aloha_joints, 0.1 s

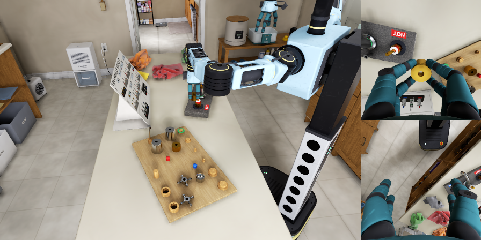R joints -21 133 52 114 -44 92 142, 363 -192 368, 0 0 -100, 0 100 0, 112, tips 19 -66 131, 19 66 131, -19 66 131, -19 -66 131. L joints 111 77 -112 116 93 -87 -9, 415 333 158, 0 0 -100, -68 74 1, 17, tips 19 17 130, 19 -16 131, -19 -16 130, -19 16 130. Torso joints 725. Base. Camera -259 1073 767, 58 -55 -61, -71 -70 -4
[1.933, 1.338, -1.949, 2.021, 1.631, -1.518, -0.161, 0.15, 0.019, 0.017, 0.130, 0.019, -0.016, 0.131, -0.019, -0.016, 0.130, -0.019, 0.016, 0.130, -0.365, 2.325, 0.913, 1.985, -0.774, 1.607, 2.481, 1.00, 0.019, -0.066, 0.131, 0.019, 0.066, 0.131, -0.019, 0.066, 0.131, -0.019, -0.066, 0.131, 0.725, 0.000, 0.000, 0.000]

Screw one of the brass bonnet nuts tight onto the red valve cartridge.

[1.921, 1.117, -1.914, 1.938, 1.705, -1.492, -0.031, 0.02, 0.018, 0.005, 0.126, 0.019, 0.002, 0.123, -0.019, 0.002, 0.123, -0.019, 0.000, 0.124, -0.364, 2.323, 0.913, 1.986, -0.773, 1.607, 2.481, 1.00, 0.019, -0.066, 0.131, 0.019, 0.066, 0.131, -0.019, 0.066, 0.131, -0.019, -0.066, 0.131, 0.725, 0.000, 0.000, 0.000]
